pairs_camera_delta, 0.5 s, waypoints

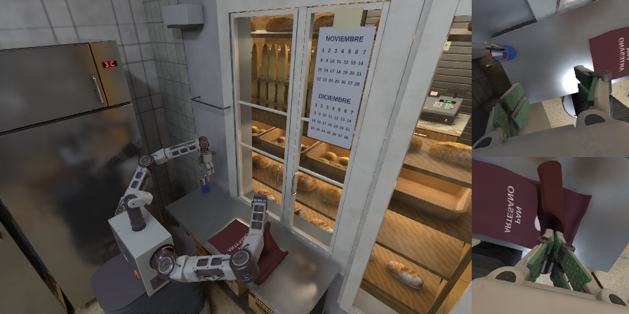R 144 442 1440, 4 86 50, 69 34 -64, 3. L -217 99 1804, 4 87 49, 70 33 -64, 90. Camera 1944, -4 -87 -50

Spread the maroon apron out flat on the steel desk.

R: position x=+62 y=+5 z=-76 rotation rx=-0.4 ry=+0.0 rz=+0.0 grip=+2 | L: position x=+0 y=+0 z=+0 rotation rx=+0.0 ry=+0.0 rz=-0.1
